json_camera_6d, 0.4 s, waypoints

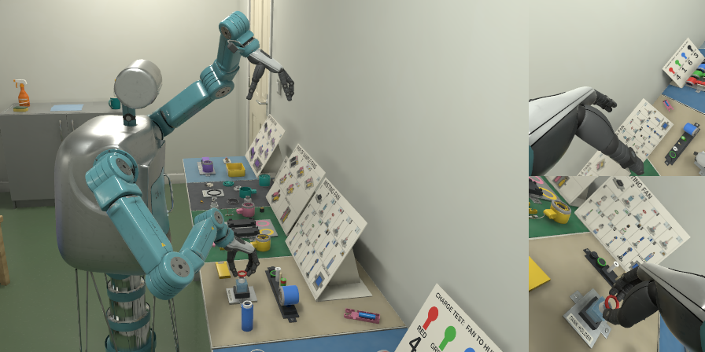R -71 303 1620, -1 94 33, 94 -10 33, 24, tips 16 27 124, 24 66 125, 6 66 125. L 15 -235 1510, -2 94 33, -100 -2 -1, 96, tips 15 12 123, 21 -106 124, 4 -106 125. Base. Camera 920, 2 -94 -34
{"right": {"position": [-0.071, 0.303, 1.620], "rotation": [-0.341, -0.317, 0.885, 0.940, -0.103, 0.325], "gripper": 0.024, "thumb": [0.016, 0.027, 0.124], "index": [0.024, 0.066, 0.125], "middle": [0.006, 0.066, 0.125]}, "left": {"position": [0.015, -0.235, 1.510], "rotation": [0.003, 0.335, -0.942, -1.000, -0.017, -0.010], "gripper": 0.096, "thumb": [0.015, 0.012, 0.123], "index": [0.021, -0.106, 0.124], "middle": [0.004, -0.106, 0.125]}, "base": [0.000, 0.000, 0.000]}

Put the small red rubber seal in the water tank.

{"right": {"position": [-0.070, 0.307, 1.622], "rotation": [-0.341, -0.316, 0.885, 0.936, -0.031, 0.350], "gripper": 0.010, "thumb": [0.016, 0.035, 0.123], "index": [0.024, 0.062, 0.124], "middle": [0.006, 0.060, 0.124]}, "left": {"position": [0.015, -0.235, 1.510], "rotation": [0.003, 0.335, -0.942, -1.000, -0.018, -0.010], "gripper": 0.096, "thumb": [0.015, 0.012, 0.123], "index": [0.021, -0.106, 0.124], "middle": [0.004, -0.106, 0.125]}, "base": [0.000, 0.000, 0.000]}
